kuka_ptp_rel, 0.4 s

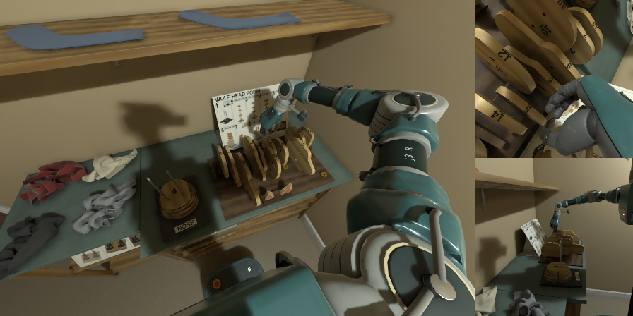R joints 89 59 -105 74 108 -62 -87, 582 -372 192, 20 -37 -91, 0 93 -38, 23, tips 15 28 125, 24 65 125, 7 66 126, -10 40 66, -21 39 60. Torso joints 806. Base. Head -20 53. Camera 123 -31 718, 56 -20 -80, -34 -94 0

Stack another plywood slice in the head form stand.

PTP_REL {A1 -2.81, A2 -0.86, A3 0.26, A4 -1.23, A5 -0.10, A6 2.26, A7 -0.86}
